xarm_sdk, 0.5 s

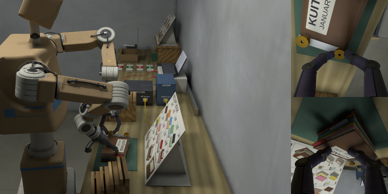R 314 -14 65, 54 36 -76, -55 84 0, 33, tips 0 -25 146, 0 25 147. L 319 129 76, 0 0 -100, -99 -10 0, 17, tips 0 17 145, 0 -17 146. Base. Camera 192 -1340 859, 19 91 -37, 98 -19 2
right.set_servo_cartesian([313.6, -14.1, 64.9, 179.7, 40.5, -147.0])
right.set_gripper_position(223)
right.move_thumb(0.0, -25.0, 146.1)
right.move_index(0.0, 24.7, 146.6)
left.set_servo_cartesian([319.0, 128.8, 76.1, -179.9, 0.0, -84.2])
left.set_gripper_position(115)
left.move_thumb(0.0, 17.0, 145.5)
left.move_index(0.0, -16.6, 146.1)
base.move(0.0, 0.0, 0.0)

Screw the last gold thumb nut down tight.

right.set_servo_cartesian([312.4, -14.7, 60.5, 179.9, 39.9, -146.7])
right.set_gripper_position(264)
right.move_thumb(0.0, -26.2, 146.8)
right.move_index(0.0, 29.4, 147.8)
left.set_servo_cartesian([319.5, 128.4, 77.0, -180.0, 0.0, -85.9])
left.set_gripper_position(23)
left.move_thumb(0.0, 15.6, 145.0)
left.move_index(0.0, -13.6, 145.1)
